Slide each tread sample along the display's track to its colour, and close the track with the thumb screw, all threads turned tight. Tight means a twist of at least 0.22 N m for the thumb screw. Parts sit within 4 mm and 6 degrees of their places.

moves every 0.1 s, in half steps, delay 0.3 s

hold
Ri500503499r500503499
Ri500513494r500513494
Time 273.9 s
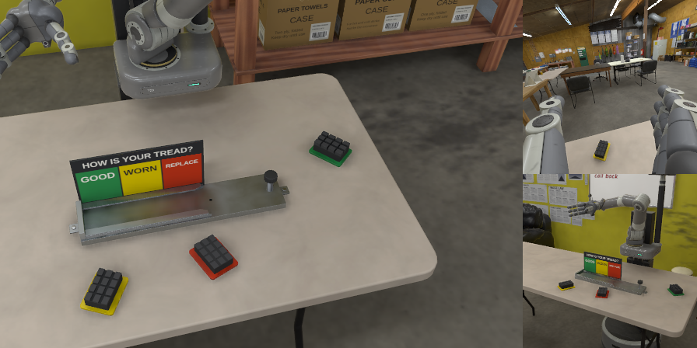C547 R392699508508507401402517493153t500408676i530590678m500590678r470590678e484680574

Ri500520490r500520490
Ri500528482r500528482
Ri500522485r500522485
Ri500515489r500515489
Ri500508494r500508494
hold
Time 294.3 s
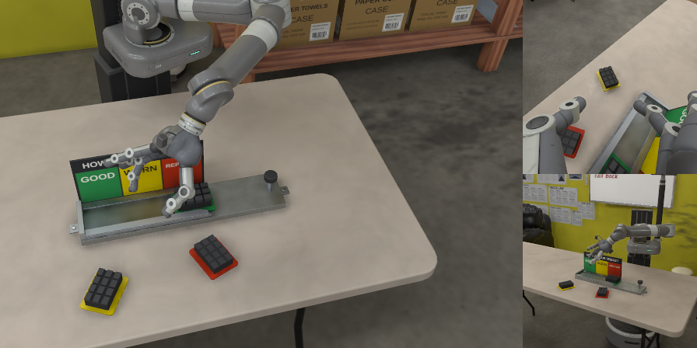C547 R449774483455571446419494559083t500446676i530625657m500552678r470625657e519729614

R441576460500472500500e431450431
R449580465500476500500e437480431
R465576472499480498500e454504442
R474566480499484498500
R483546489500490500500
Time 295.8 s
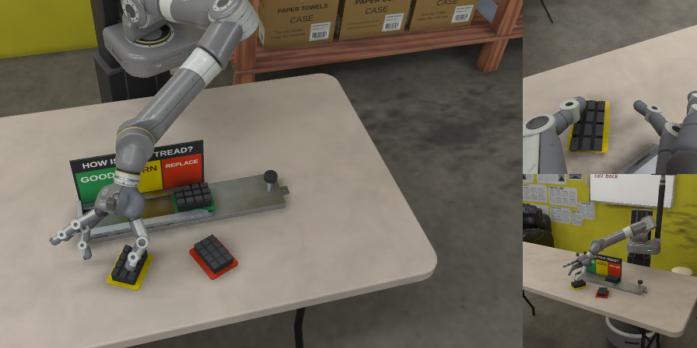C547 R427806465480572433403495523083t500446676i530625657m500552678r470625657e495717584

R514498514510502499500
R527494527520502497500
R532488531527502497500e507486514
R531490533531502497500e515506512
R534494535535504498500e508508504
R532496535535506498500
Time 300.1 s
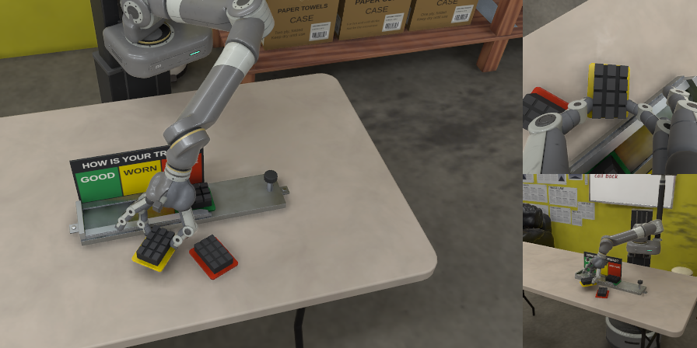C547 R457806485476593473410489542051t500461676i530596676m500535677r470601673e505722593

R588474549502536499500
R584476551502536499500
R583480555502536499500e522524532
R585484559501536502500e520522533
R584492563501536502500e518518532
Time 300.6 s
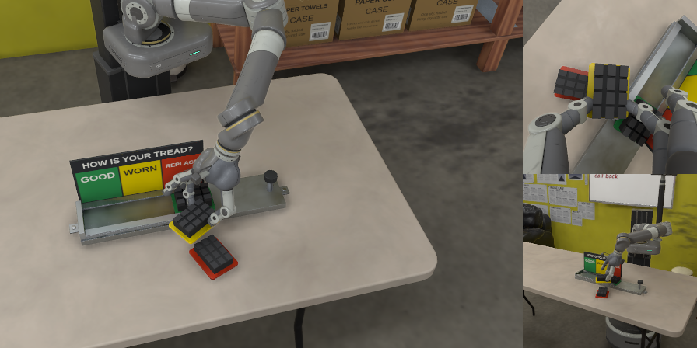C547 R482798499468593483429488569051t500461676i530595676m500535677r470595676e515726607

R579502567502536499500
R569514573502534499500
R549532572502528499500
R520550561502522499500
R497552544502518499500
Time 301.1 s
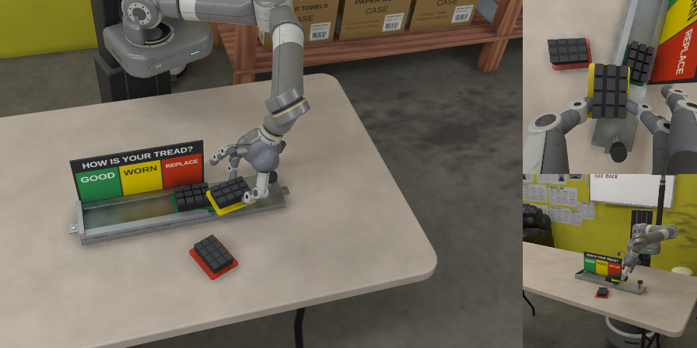C547 R504796517465593495457489589051t500461676i530595676m500535677r470595676e521732618

R487538524502512499500
R489522510
hold
hold
hold
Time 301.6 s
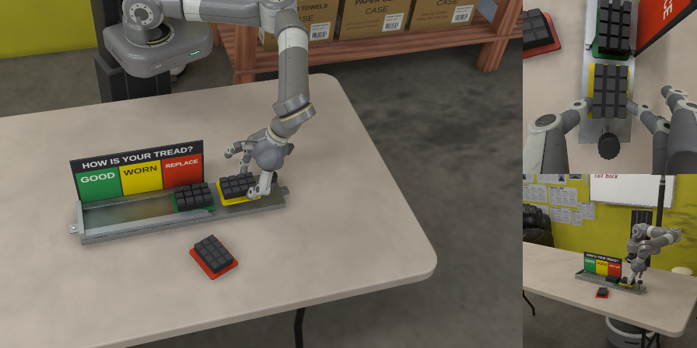C547 R507807529465593501473488595051t500461676i530595676m500535677r470595676e525739627

R497508499500502500500
R497516499498502501500
R493518498
R486514497
R478506493
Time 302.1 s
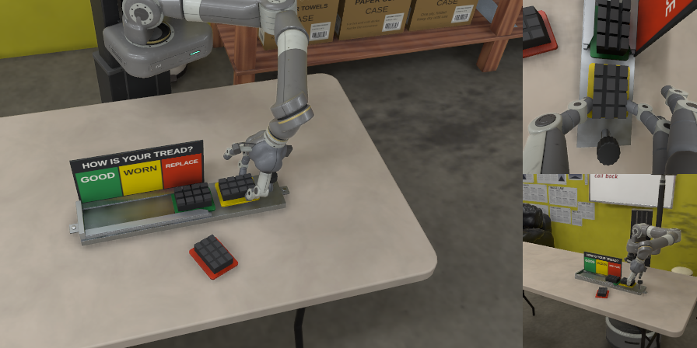C547 R506809529465594502473488596051t500461676i530595676m500535677r470595676e525740627

R471502491
R465502491
R461502491
R460502489
R460502489
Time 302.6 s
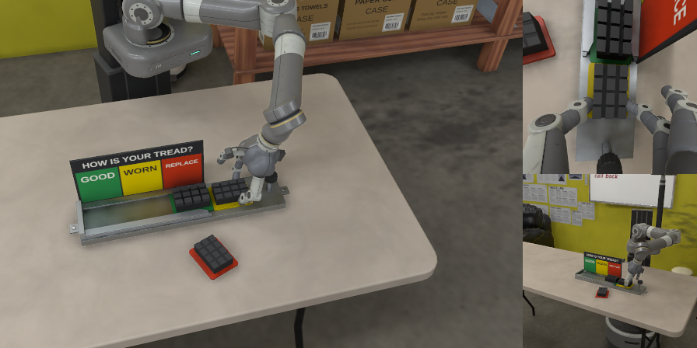C547 R501811528465594501473489596051t500461676i530595676m500535677r470595676e525742626

R462502490
R468502492
R481502494
hold
hold
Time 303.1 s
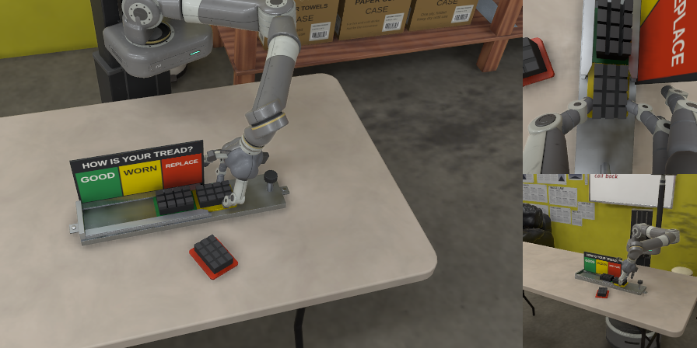C547 R491811525465594501473489596051t500461676i530595676m500535677r470595676e524741623

hold
Rt500511498m500485497
Rt500501500m500499500
Rt500498500m500501500
Rt500497500m500502500
Rt500496500m500503500
Rt500496500m500503500
hold
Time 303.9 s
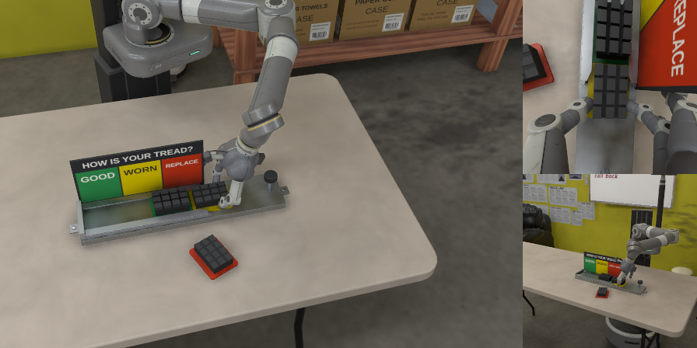C547 R489811524464593501473489596055t500459676i530595676m500538678r470595676e523741622

Ri500509496m500502500r500508496
R507498502498500505500t500499500
R519498506495498517500
R531498510492496526500i500511493m500501500r500512493
R536498511492496531500i500516490r500516490
R536498511492496531500i500516489r500518488
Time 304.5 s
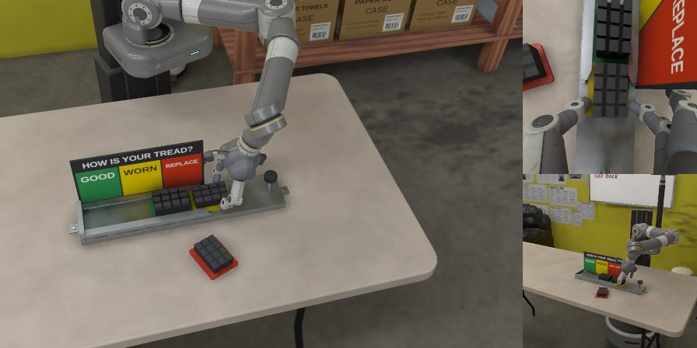C547 R490811525461592500474489596062t500456676i530602673m500541678r470601673e524741623

R533500509492496531500i500513490r500513490e504556522
R524500515492498526500i500507494m500501500r500508494e502546525
R512500521495500517500i500503497r500505496
R499498528498500507500i500503497
R488500538i500504496
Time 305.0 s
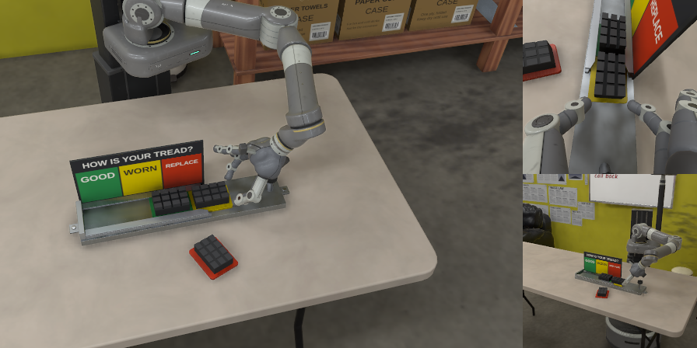C547 R499810528437577491473489596062t500456676i530618663m500541678r470621660e526754630

R484500538
R482500526
R476500511r500502498
R470500498
R463500492
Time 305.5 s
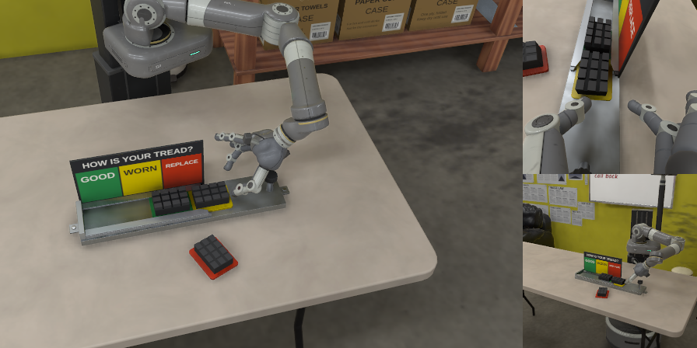C547 R497810536433574490473489596063t500456676i530624658m500542677r470623658e527758640

R461500491
R462500490
R465500491
R475500494
hold
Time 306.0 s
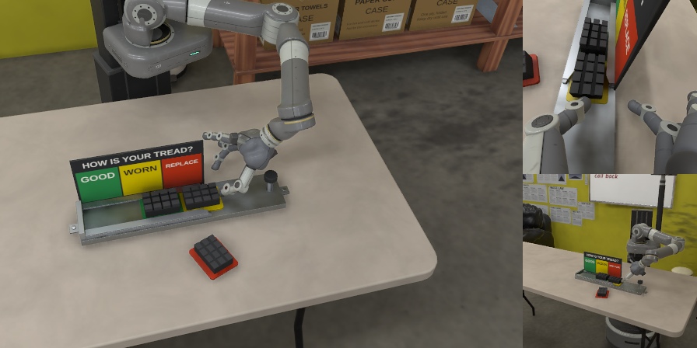C547 R488810535433574490473489596063t500456676i530624657m500542677r470623659e527758641

hold
hold
R507486502500494500500t500491500m500509500
R514468503500488500500t500490500m500510500
R523448505499480498500
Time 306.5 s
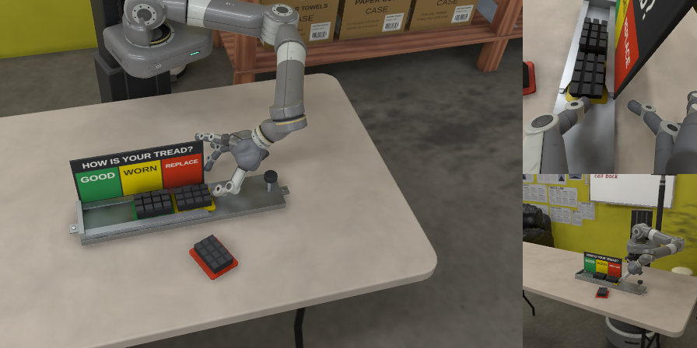C547 R484810534433574490473489596063t500455676i530624657m500542677r470623659e527758640

R527434503499474498500
R526426501499468498500
R524426496499464498500e499458545
R520430491500464500500e498458535
R514432485500466500500e496458531
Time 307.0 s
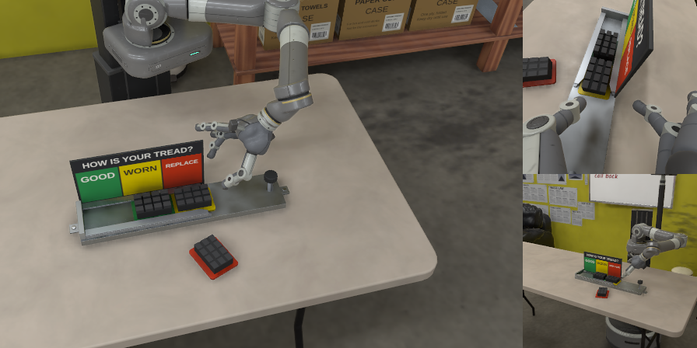C547 R490798535437575478457490589082t500446676i530624657m500551677r470623659e528752647

R508436480499466498500e494452525
R506442475499464498500
R501446468499464498500
R495450463499464498500
R492458458499464498500
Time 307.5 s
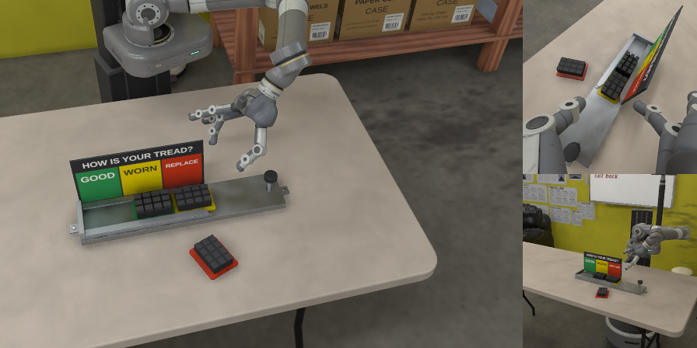C547 R494779531450576459429490569082t500446676i530624657m500551677r470623659e527739657

R488466455499464498500
R484474450499464498500
R479482448501464497500
R476494445501464497500
R476504445499464498500
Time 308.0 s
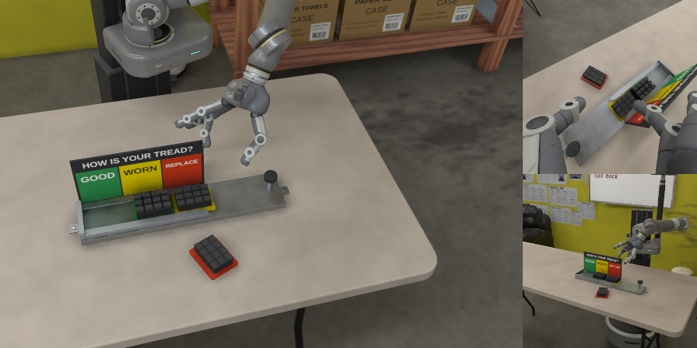C547 R493767519468577444409491540082t500446676i530624657m500551677r470623659e523721656

R475516447499464498500
R474526452501464497500
R473534454501466497500
R476542457501466497500
R478550463501464497500
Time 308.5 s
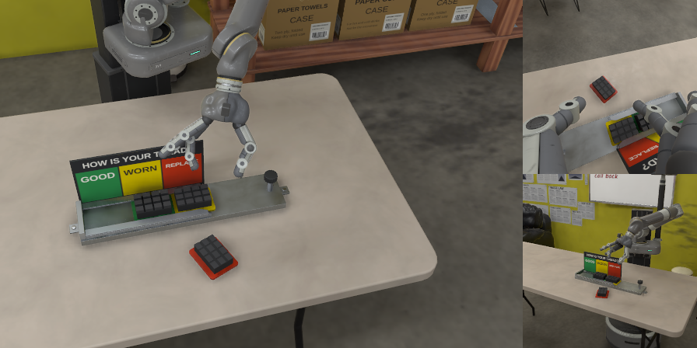C547 R487768504490578438401492506082t500446676i530624657m500551677r470623659e512698644

R480554467501462497500e416450413
R484560472501464497500e429474415
R487566477501464497500e444492414
R489572481501464497500e461512416
R490578484504464499500
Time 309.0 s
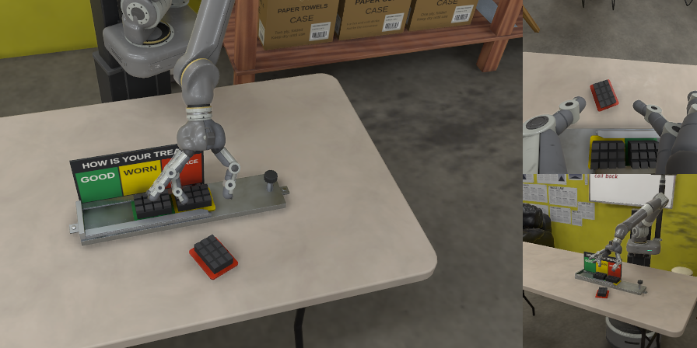C547 R481781493512579440404493472082t500446676i530625657m500551677r470623659e492679622

R494576489504470499500
R496566495501476497500
R497544499499484498500
R498524501501492497500
R501512502
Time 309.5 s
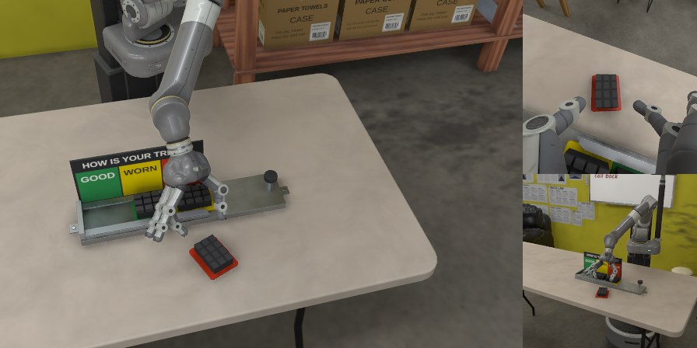C547 R479801489530580448418494443082t500446676i530625657m500551677r470623659e482683600

R500504500500500500500
hold
hold
R506516494t500504500m500495500r500502498
R512530487t500505500
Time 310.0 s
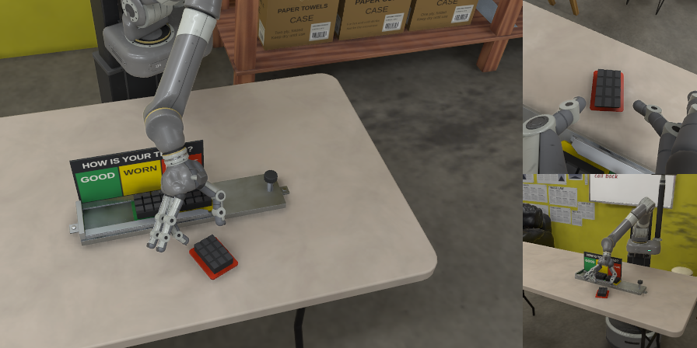C547 R479805488534580450421495439082t500446676i530625657m500551677r470623659e481687595

R513538483t500505500m500495500
R510538486t500508500m500492500
R507532491t500501500m500499500
R504524494t500506500i500498502m500491500r500501499
R502514499t500503500i500501500m500497500r500503497
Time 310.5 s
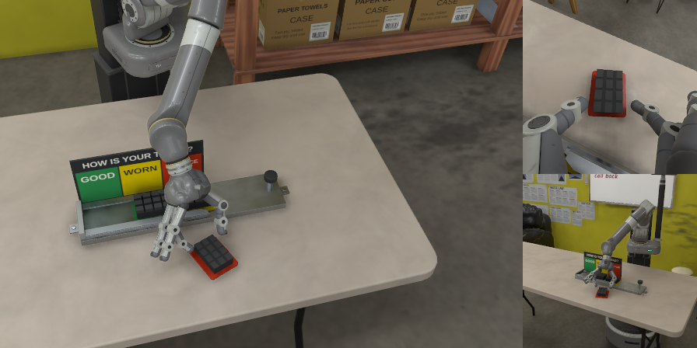C547 R481812486534580450421495439074t500450676i530625657m500547677r470622659e483692591

Rt500505500m500496500r500503497
Rt500505500m500496500
Rt500505500
Rt500505500m500496500
Rt500505500i500501499m500496500
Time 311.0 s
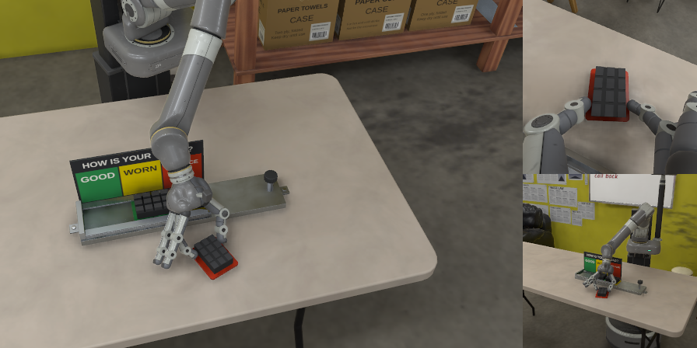C547 R482817485534580450421495439062t500456676i530625657m500540678r470621660e484696589

Rt500501500m500496500
Rt500506499i500499500m500490498r500502498
Rt500513497i500496503m500479495r500499501
Rt500520495i500493506m500471491r500495504
Ri500493505r500492506
Rt500521495i500494504m500471491r500492506
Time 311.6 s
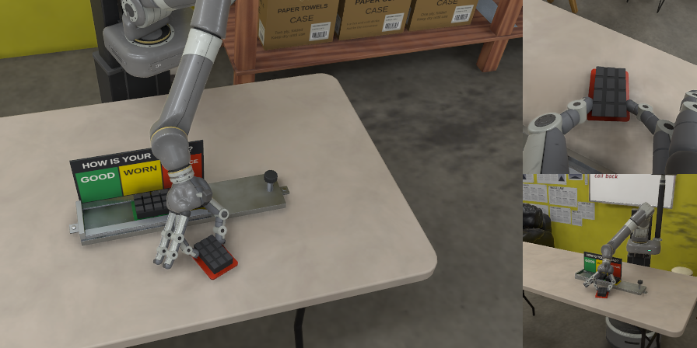C547 R482817485534580450421495439053t500460676i530621660m500536678r470621661e484696589

Ri500495504r500492506
Ri500492505r500492505
R500498500500502500500i500492505
R503486501500512500500i500495503r500497502
R503474503500522500500i500496502r500495502
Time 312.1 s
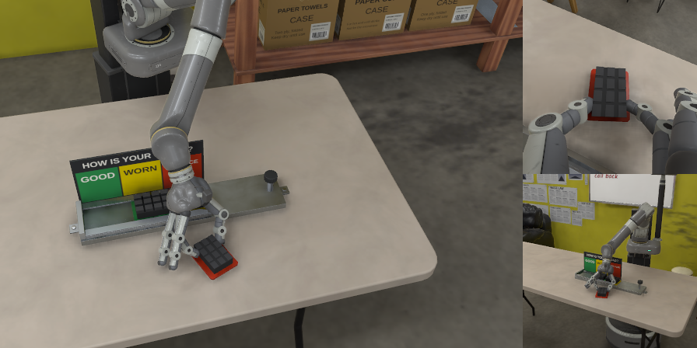C547 R482817485534580450421495439051t500461676i530611668m500535678r470611668e484696589

R505468507500530500500i500496502r500495503
R505468509500536500500r500497502
R510470511500538500500i500496502r500496502
R509474514501536502500i500496502r500498501e526488548
R509478514501534502500e524492543
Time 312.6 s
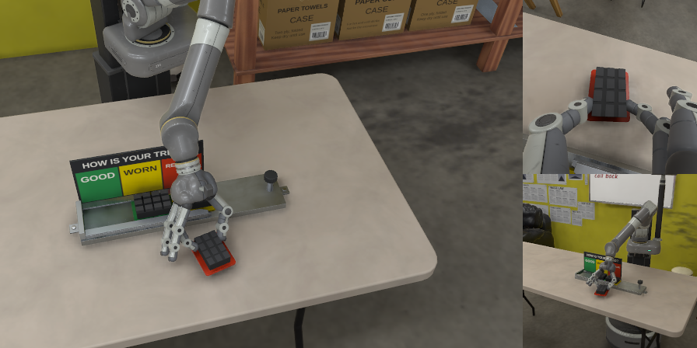C547 R482811485524580445411495455051t500461676i530602673m500535678r470602673e487693594

R510482511498532501500i500497501r500498500e529500539
R510484511498530501500e552524545
R509486514500530500500e577554555
R511486513500532500500i500498501r500497501e586574563
R511484513500536500500e581584560
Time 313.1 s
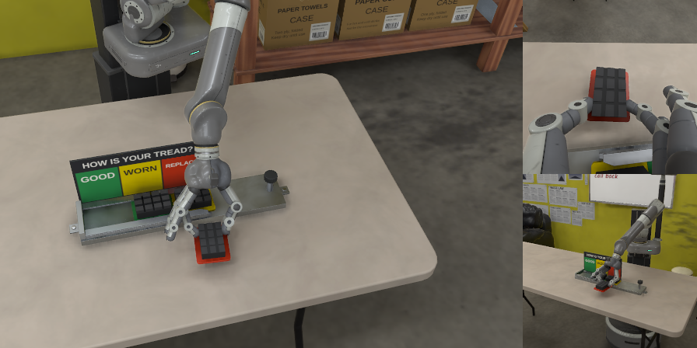C547 R484805489504580440401495486050t500461676i530597676m500535678r470599675e494689607

R512484515501538502500
R512486517499538503500
R512488517498538501500
R512488515500538500500
R510490516500536500500
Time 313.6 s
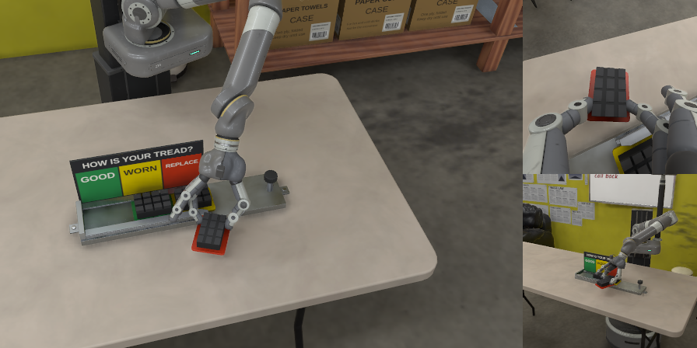C547 R487801493484580442402495519050t500461676i530595676m500535678r470595676e514709622

R511492517500536500500
R512492517500538500500
R512492515500538500500
R512492515500536500500
R511492517500536500500
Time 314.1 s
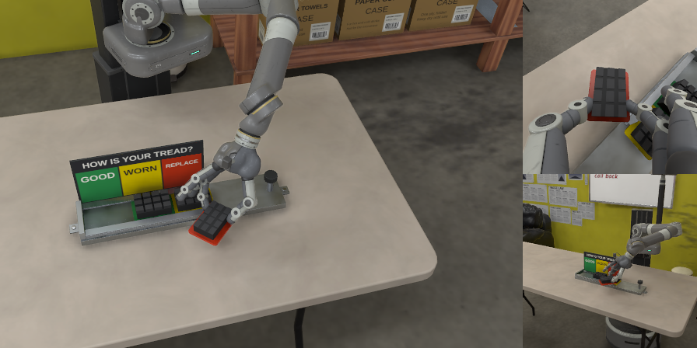C547 R490798498465580451415495552050t500461676i530595677m500535678r470595676e523729629

R511494519500538500500
R514496521502538499500
R514496521502536499500
R512496521502536499500
R516496526502536499500
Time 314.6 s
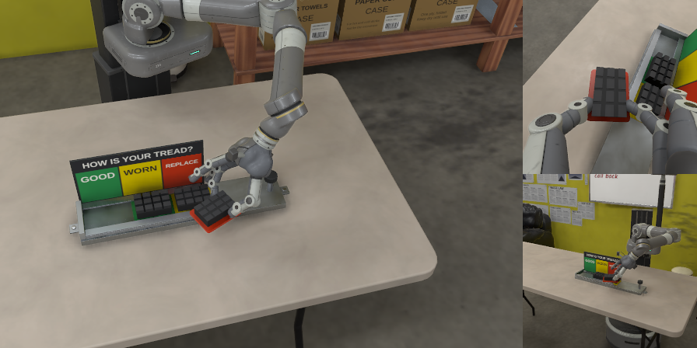C547 R493795504450579466439495579050t500461676i530595677m500535678r470595676e524739626

R518498532502534499500
R524502543502528499500
R534510564502516499500
R542524581
R540546575
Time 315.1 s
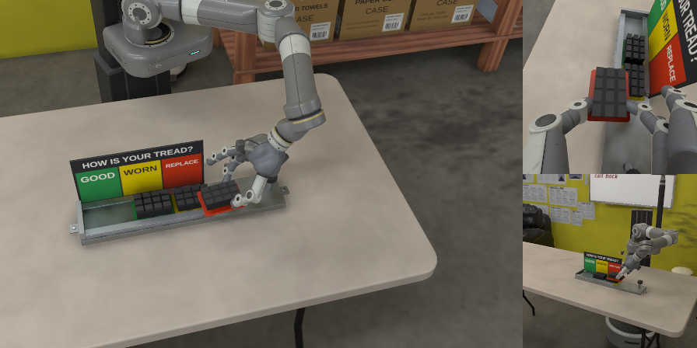C547 R498794512441580485469495595050t500461676i530595677m500535678r470595676e523741620

R527560552e511542547
R513554525
R505536509
R501516504
R500504500500500500500
